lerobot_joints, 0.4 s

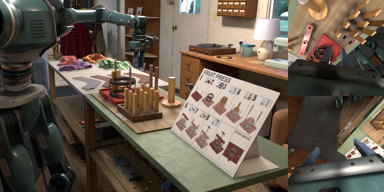R joints -23 135 52 99 -46 99 -138, 382 -250 520, 0 0 -100, 0 100 0, 110. L joints 93 78 -98 109 -91 85 7, 400 390 229, -1 0 -100, -40 -91 0, 30. Torso joints 487. Base. Camera 797 -1127 519, -23 93 -28, 97 24 1
{"right_j1.pos": -23.5, "right_j2.pos": 135.2, "right_j3.pos": 51.7, "right_j4.pos": 99.3, "right_j5.pos": -46.2, "right_j6.pos": 98.7, "right_j7.pos": -137.9, "right_grip.pos": 100, "left_j1.pos": 93.0, "left_j2.pos": 77.7, "left_j3.pos": -98.0, "left_j4.pos": 108.9, "left_j5.pos": -91.0, "left_j6.pos": 85.4, "left_j7.pos": 7.4, "left_grip.pos": 27, "t1.pos": 486.8, "forward.pos": 0.0, "left.pos": 0.0, "turn_left.pos": 0.0}

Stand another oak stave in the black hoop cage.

{"right_j1.pos": -23.5, "right_j2.pos": 135.1, "right_j3.pos": 51.6, "right_j4.pos": 99.4, "right_j5.pos": -46.2, "right_j6.pos": 98.6, "right_j7.pos": -137.8, "right_grip.pos": 100, "left_j1.pos": 86.8, "left_j2.pos": 69.9, "left_j3.pos": -104.7, "left_j4.pos": 102.6, "left_j5.pos": -94.9, "left_j6.pos": 72.9, "left_j7.pos": -15.5, "left_grip.pos": 27, "t1.pos": 487.5, "forward.pos": 0.0, "left.pos": 0.0, "turn_left.pos": 0.0}
